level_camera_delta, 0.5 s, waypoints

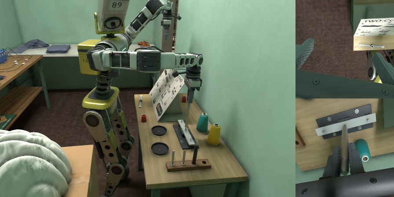R 224 459 928, 0 100 0, -9 0 100, 15. L 144 253 1555, 0 100 0, -15 0 -99, 110. Base. Camera 689, 1 44 90, 100 -2 0

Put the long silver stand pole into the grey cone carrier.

R500524501500500500485 L500500500 B500500500
